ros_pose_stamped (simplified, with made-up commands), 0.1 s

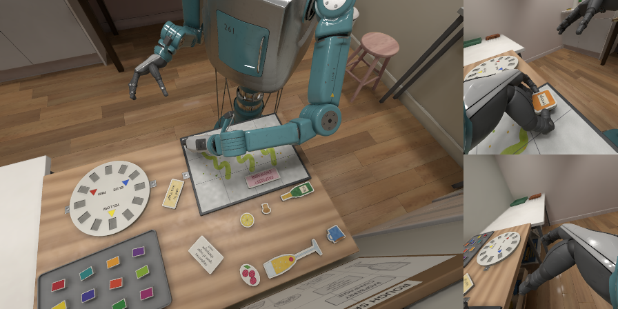R 440 -191 118, 65 51 -56, 58 -81 -7, 96, tips 15 -12 123, 21 106 124, 4 106 125. L 465 37 28, -39 -32 -86, -64 77 1, 25, tips 16 -19 107, 17 -74 107, 6 -45 63. Base. Camera 734 329 676, -40 -23 -89, -53 84 2
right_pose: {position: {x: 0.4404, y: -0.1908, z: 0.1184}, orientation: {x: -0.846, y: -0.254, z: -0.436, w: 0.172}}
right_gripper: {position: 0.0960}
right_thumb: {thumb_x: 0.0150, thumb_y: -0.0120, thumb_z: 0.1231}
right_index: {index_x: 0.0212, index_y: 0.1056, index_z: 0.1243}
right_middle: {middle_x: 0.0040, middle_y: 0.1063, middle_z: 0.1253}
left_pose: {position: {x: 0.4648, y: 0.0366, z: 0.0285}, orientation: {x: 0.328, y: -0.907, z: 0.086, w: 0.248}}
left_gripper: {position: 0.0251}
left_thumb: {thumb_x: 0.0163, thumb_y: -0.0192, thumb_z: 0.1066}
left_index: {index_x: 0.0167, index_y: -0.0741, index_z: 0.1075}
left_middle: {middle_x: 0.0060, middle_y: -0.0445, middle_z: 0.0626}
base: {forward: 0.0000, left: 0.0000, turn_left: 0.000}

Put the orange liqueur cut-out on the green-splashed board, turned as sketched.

right_pose: {position: {x: 0.4403, y: -0.1908, z: 0.1184}, orientation: {x: -0.846, y: -0.254, z: -0.436, w: 0.172}}
left_pose: {position: {x: 0.4647, y: 0.0311, z: 0.0145}, orientation: {x: 0.300, y: -0.917, z: 0.080, w: 0.248}}
left_gripper: {position: 0.0098}
left_thumb: {thumb_x: 0.0171, thumb_y: -0.0243, thumb_z: 0.1055}
left_index: {index_x: 0.0173, index_y: -0.0685, index_z: 0.1063}
left_middle: {middle_x: 0.0060, middle_y: -0.0445, middle_z: 0.0624}
base: {forward: 0.0001, left: -0.0001, turn_left: 0.000}
